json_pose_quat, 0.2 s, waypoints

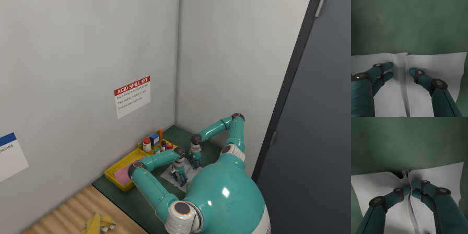R 331 -303 15, -1 0 -100, -100 9 1, 1, tips 0 -7 143, 12 11 145, -12 11 145. L 343 -132 17, 0 1 -100, 100 -8 0, 32, tips 0 7 146, 12 -42 146, -12 -42 146. Base. Camera -188 652 1117, 49 -68 -55, -80 -60 3
{"right": {"position": [0.331, -0.303, 0.015], "rotation": [0.001, 0.676, -0.737, -0.003], "gripper": 0.001, "thumb": [0.000, -0.007, 0.143], "index": [0.012, 0.011, 0.145], "middle": [-0.012, 0.011, 0.145]}, "left": {"position": [0.343, -0.132, 0.017], "rotation": [0.004, -0.736, -0.677, -0.001], "gripper": 0.032, "thumb": [0.000, 0.007, 0.146], "index": [0.012, -0.042, 0.146], "middle": [-0.012, -0.042, 0.146]}, "base": [0.000, 0.000, 0.000]}

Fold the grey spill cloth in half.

{"right": {"position": [0.331, -0.303, 0.013], "rotation": [0.001, 0.676, -0.737, -0.004], "gripper": 0.000, "thumb": [0.000, -0.001, 0.140], "index": [0.012, 0.004, 0.143], "middle": [-0.012, 0.005, 0.143]}, "left": {"position": [0.341, -0.131, 0.015], "rotation": [0.006, -0.736, -0.677, -0.001], "gripper": 0.027, "thumb": [0.000, 0.002, 0.144], "index": [0.012, -0.039, 0.147], "middle": [-0.012, -0.039, 0.146]}}
